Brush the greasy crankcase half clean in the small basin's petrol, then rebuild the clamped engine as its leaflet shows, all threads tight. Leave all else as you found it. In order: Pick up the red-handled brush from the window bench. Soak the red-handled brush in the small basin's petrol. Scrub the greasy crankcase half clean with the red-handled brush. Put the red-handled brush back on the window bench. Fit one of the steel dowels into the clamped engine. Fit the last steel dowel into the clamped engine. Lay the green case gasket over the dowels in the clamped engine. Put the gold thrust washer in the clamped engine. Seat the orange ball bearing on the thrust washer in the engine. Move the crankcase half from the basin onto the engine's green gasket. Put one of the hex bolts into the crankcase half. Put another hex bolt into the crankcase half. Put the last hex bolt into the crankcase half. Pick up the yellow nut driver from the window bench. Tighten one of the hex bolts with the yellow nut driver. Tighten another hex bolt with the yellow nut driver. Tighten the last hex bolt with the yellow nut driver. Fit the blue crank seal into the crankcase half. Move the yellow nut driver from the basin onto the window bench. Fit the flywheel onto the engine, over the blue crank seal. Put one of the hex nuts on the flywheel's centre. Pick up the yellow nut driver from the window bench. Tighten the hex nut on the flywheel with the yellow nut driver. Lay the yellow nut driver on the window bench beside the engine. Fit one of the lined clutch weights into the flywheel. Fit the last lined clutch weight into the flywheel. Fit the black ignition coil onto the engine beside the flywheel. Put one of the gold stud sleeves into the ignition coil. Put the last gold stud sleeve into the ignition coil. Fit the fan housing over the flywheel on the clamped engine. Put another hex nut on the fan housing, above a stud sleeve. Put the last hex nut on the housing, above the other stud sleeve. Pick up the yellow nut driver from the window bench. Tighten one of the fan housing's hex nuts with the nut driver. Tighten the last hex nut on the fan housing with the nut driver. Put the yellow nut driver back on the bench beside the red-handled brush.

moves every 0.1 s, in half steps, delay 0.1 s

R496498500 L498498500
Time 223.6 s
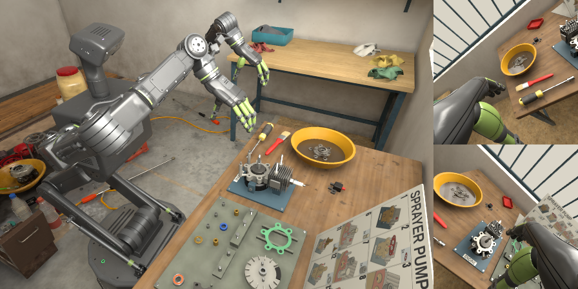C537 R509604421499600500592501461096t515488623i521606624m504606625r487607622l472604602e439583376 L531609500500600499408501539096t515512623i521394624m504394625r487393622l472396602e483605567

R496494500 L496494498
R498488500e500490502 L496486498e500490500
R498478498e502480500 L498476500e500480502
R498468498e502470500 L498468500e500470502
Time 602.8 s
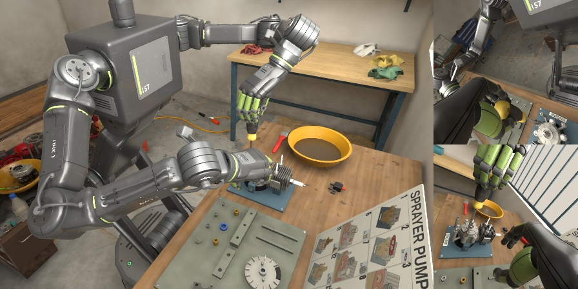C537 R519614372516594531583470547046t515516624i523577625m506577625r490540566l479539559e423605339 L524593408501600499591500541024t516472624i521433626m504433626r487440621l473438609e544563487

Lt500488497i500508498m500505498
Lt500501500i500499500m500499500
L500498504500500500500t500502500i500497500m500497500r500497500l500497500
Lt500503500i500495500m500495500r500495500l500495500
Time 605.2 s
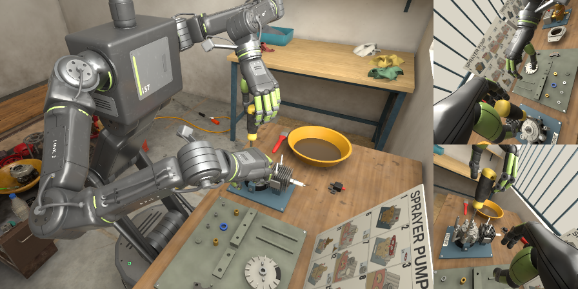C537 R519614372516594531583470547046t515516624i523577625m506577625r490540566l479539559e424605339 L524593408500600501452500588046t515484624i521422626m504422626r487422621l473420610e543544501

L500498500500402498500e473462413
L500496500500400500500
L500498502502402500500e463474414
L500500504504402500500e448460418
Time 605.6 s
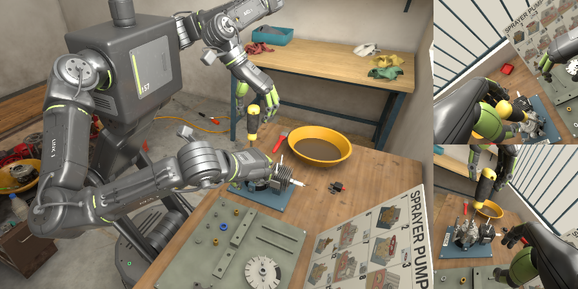C537 R519614372516594531583470547046t515516624i523577625m506577625r490540566l479539559e424605339 L524592408500600499405500531046t515484624i521422626m504422626r487422621l473420610e537536483

L498498504502402500500e437448425
L498496504500402498500e440460434
L500496502500402498500e470512439
L500496502500402500500
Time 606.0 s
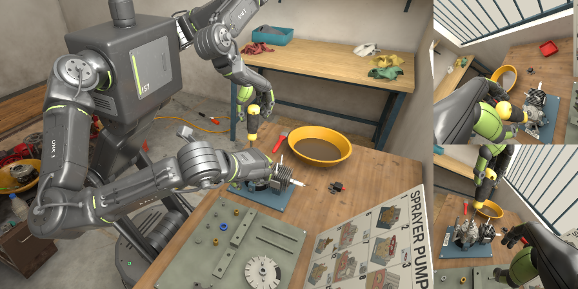C537 R519614372516594531583470547046t515516624i523577625m506577625r490540566l479539559e424605339 L524593408500600500409500458046t515484624i521422626m504422626r487422621l473420610e525527467

L502500504500408500500
L502500504500424500500e483510470
L498498504500448500500
L496496504500476500500e489498489
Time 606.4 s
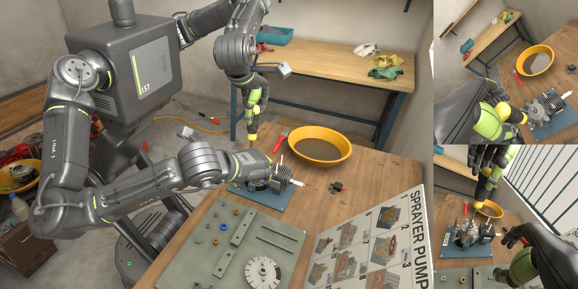C537 R520614372516594531583470547046t515516624i523577625m506577625r490540566l479539559e424605339 L524593408500600500456500410046t515484624i521422626m504422626r487422621l473420610e522532458

L498498504500494500500
hold
hold
hold
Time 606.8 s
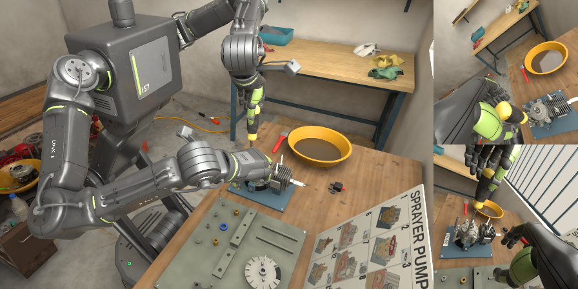C537 R519614372516594531583470547046t515516624i523577625m506577625r490540566l479539559e424605339 L524592408500600500467500406046t515484624i521422626m504422626r487422621l473420610e521532457

Lt500496500i500504500m500505500r500503500l500501499
Lt500495500i500506500m500506500r500505500l500503499
Lt500495500i500506500m500506500l500504500
Lt500496500i500506500m500506500r500505500l500506500
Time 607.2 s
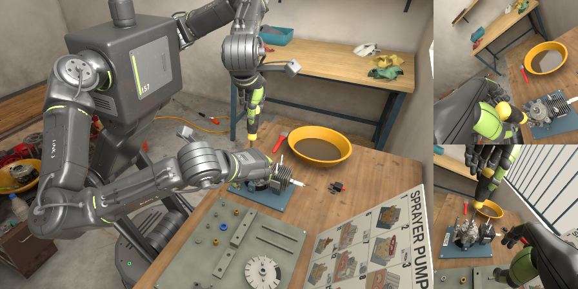C537 R519614372516594531583470547046t515516624i523577625m506577625r490540566l479539559e424605339 L524593408500600500466500406040t515481624i521426626m504426626r487425621l473422609e521532457

Lt500496500i500506500m500506500r500504500l500506500
Lt500496500i500507500m500506500r500504500l500505500
Lt500496500i500507500m500506500r500504500l500505500
Lt499500500i500502500m500506500r500504500l500505500
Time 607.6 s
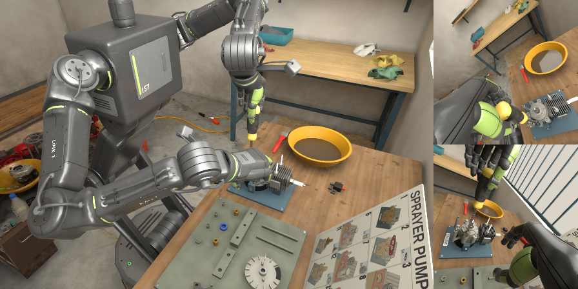C537 R519614372516594531583470547046t515516624i523577625m506577625r490540566l479539559e424605339 L524593408500600500466500406028t515476625i521433626m504434626r487430621l473429609e521532457

Lm500507499r500504500l500505500
Lt501486497i499509497m500504498r500511500l500509500
Lt503469490i499517494m500506496
Lt503466488i499518494m500507496
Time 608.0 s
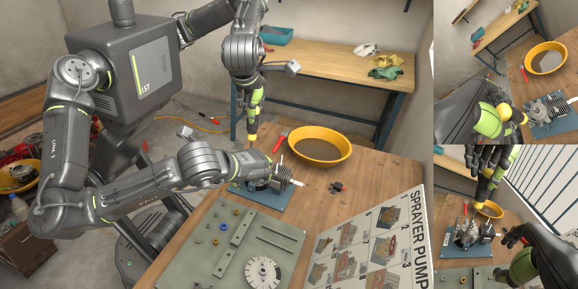C537 R519614372516594531583470547046t515516624i523577625m506577625r490540566l479539559e424605339 L524592408500600500466500406025t515477625i521436626m504438626r487437621l472437609e521532457

L500498504500502500500m500509496l500502500
L500498504500528500500i499520493e507504507
L498500504500560502500m501510496e520508518
L498500504500582502500t504467487i498522492m501511496
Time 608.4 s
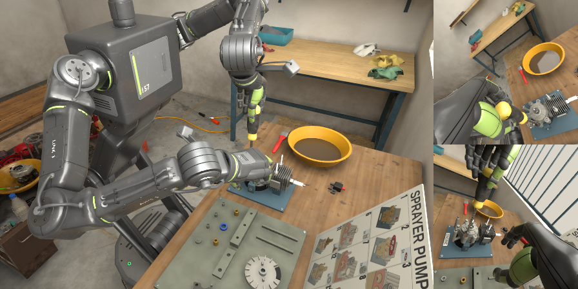C537 R519614372516594531583470547046t515516624i523577625m506577625r490540566l479539559e424605339 L524593408500600500458501409022t515474624i522436626m504437626r487444621l472442609e522532458

L498500504498592500500t505463484i497524490m501512495e516478540
L498500504498598500500t505459481i498526489m500514494
L498500504500600500500i500527489
L498500504500598502500e529494565
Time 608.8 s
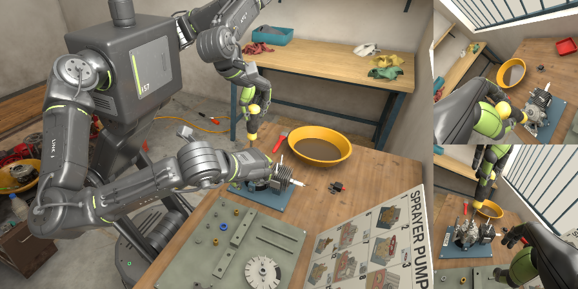C537 R519614372516594531583470547046t515516624i523577625m506577625r490540566l479539559e424605339 L524593408500600500415500448022t516473624i520435626m504437626r487444621l472442609e526529467

L498500504500598502500t507460481m501515493
L498500504500598502500
L498500504500598502500e538522584
L498500504500598502500
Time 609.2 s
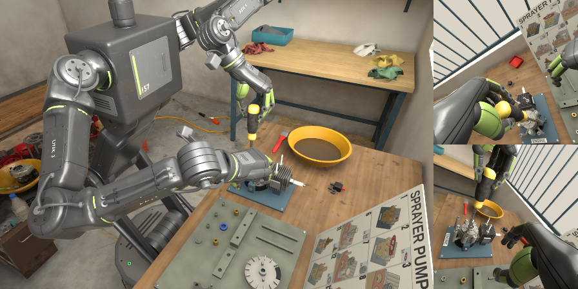C537 R519614372516594531583470547046t515516624i523577625m506577625r490540566l479539559e424605339 L524592408500600500405500530020t514472624i529439625m503436626r487444621l472442609e534530483

L498500504500598502500t508460481i491525489
L498500504500596502500e527546573
L499500506500592502500
L500500504500588502500
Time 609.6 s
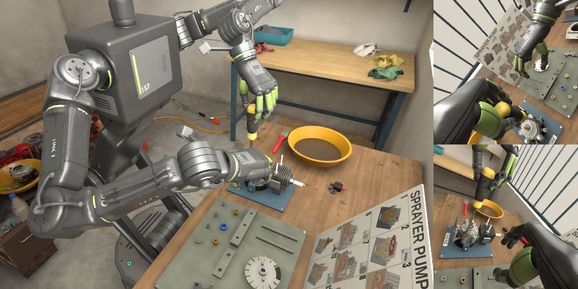C537 R519614372516594531583470547046t515516624i523577625m506577625r490540566l479539559e423605339 L523592408501600501451500587021t516473624i520436626m502438625r487444621l472442609e541537500

L502500504500584502500
L502500502500582502500t498460481i502528488m503510495e518570504
L500498502500586502500e518590480
L500498504502590500500t495461482
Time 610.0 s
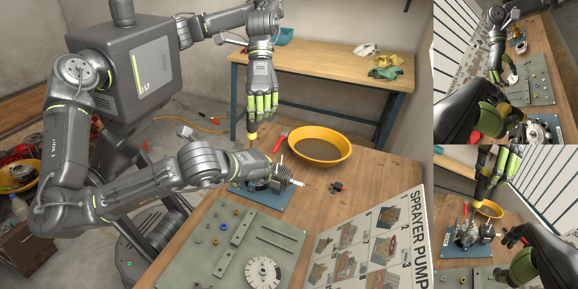C537 R519614372516594531583470547046t515516624i523577625m506577625r490540566l479539559e423605339 L523592408501600500514500599019t523472624i518435626m502440625r487444621l472442609e544550506

L500500502502594500500
L500498502500594500500
L500498502500582500500
L498498502500564500500t498461482m502513494
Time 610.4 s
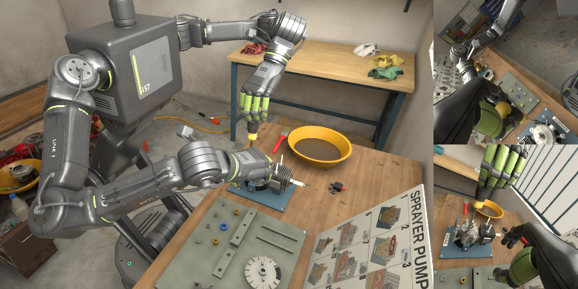C537 R519614372516594531583470547046t515516624i523577625m506577625r490540566l479539559e424605339 L524593408501600500574500567021t519472624i521435626m503438625r487444621l472442609e546562495

L498498504500536500500
L500498504t498464484i499527489
L500498504500502498500t498472489i499523491m501512495
Lt499473490i498522492
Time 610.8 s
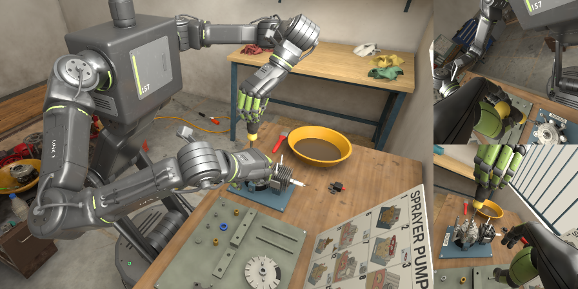C537 R519614372516594531583470547046t515516624i523577625m506577625r490540566l479539559e423605339 L523593408500600500591500541021t515472624i522436626m504436626r487444621l472442609e545564487

Lt502473490i496520492
Lt505472490
Lt504478493i498514495m501510496
Lt501492499i501505499m501503499
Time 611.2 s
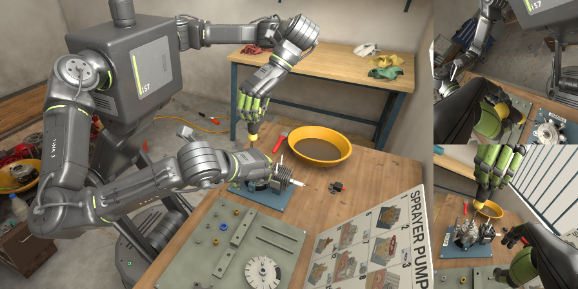C537 R519614372516594531583470547046t515516624i523577625m506577625r490540566l479539559e423605339 L523593408500600500591500541022t511473624i521437626m503436626r487444621l472442609e544564487

Lt500501500i501499500m500499500r500499500l500499500
Lt500502500i501497500m500496500r500496500l500496500
Lt500504499i501495500m500495500r500494500l500494500
Lt502512499i500485499m501487499r500481500l500483501
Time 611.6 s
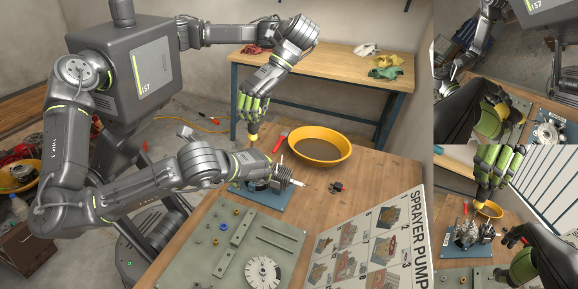C537 R519614372516594531583470547046t515516624i523577625m506577625r490540566l479539559e423605339 L523593408501600500591500541026t511476624i523435626m503434626r487443621l472441609e544563487

Lt503509500i498487499m501489499
Lt503504501i498493500m500494500l501488500
Li498499500r500495500l500494499
Lm500501500l500497499
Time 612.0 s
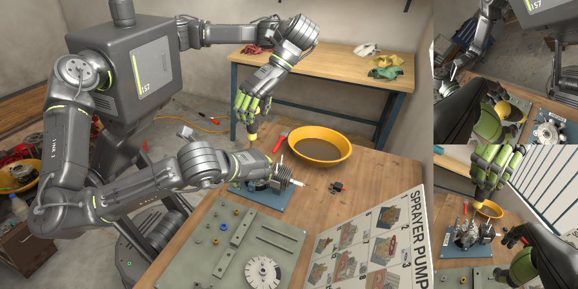C537 R519614372516594531583470547046t515516624i523577625m506577625r490540566l479539559e423605339 L523593408501600500591499541049t514485624i522422625m504422625r487424621l472423610e544563487

L500498504500498500500t501499500
L500498504500494500500
L500498502500484500500
L498498502500460500500e505492533
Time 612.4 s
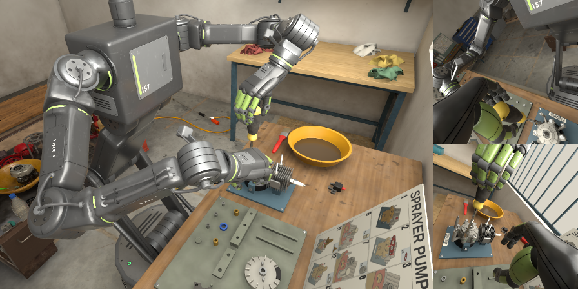C537 R519614372516594531583470547046t515516624i523577625m506577625r490540566l479539559e423605339 L524593408501600500590499543047t515484624i521423625m504423625r487422621l472421609e545563488

Re502500500 L498498504500434500500
L497498506500416500500
L498496504498406500500
L498502504500406500500
